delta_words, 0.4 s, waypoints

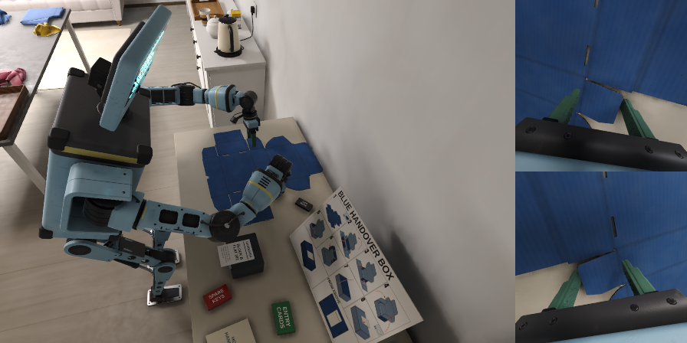R 87 973 758, -7 97 24, -27 -25 93, 70. L -3 972 1061, 8 97 -25, -27 26 93, 70. Base. Camera 997, 2 75 66, 100 -3 0

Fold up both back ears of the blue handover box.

R left 3 up 23 away 10 L right 4 up 23 near 13 B500500500
